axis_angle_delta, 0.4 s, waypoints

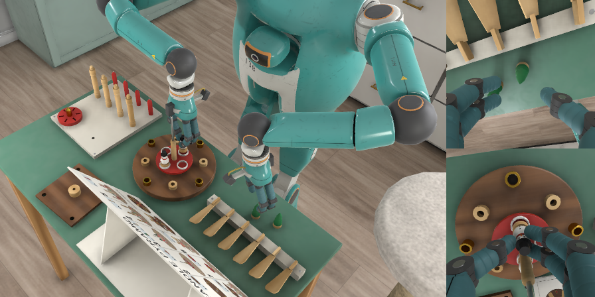R 415 -66 84, 9 6 -99, 18 98 7, 7, tips 0 -13 145, 12 12 146, -12 11 146. L 430 196 71, -7 11 -99, -45 -89 -7, 44, tips 0 31 145, 12 -30 146, -12 -30 146. Base. Camera 1012 501 976, -54 -39 -75, -62 78 4

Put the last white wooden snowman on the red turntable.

right position: 0.0 -0.1 -0.2; rotation: 0.12 0.19 -0.98 5.1; gripper: 0.0; thumb: 0.0 0.7 -0.3; index: 0.0 -0.7 -0.2; middle: 0.0 -0.3 -0.1
left position: 0.0 0.0 0.0; rotation: 0.52 -0.43 0.74 0.5; gripper: 4.4; thumb: 0.0 0.0 0.0; index: 0.0 0.1 0.0; middle: 0.0 0.0 0.0
base: 0.0 0.0 0.0
